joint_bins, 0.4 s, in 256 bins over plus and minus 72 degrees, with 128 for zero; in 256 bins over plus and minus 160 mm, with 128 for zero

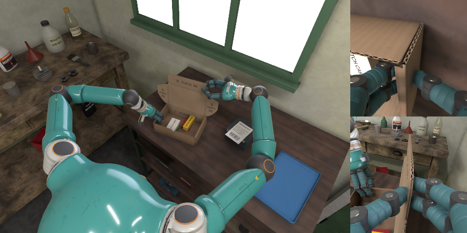R joints 93 47 -38 58 136 -72 12, 649 -46 1060, -1 97 -23, 98 5 17, 0, tips 0 -7 145, 12 9 146, -12 5 146. L joints 93 74 -66 121 71 -64 -14, 529 150 870, 39 -25 -88, 1 96 -27, 4, tips 0 12 145, 12 -8 146, -12 -10 147. Torso joints 397. Base. Camera -66 -305 1735, 57 34 -75, 47 -88 -4

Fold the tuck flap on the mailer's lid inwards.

108 133 142 156 122 146 86 0 128 128 128 128 127 127 128 129 129 128 128 128 128 128 128 128 0 128 128 128 128 128 128 128 128 128 129 128 128 128
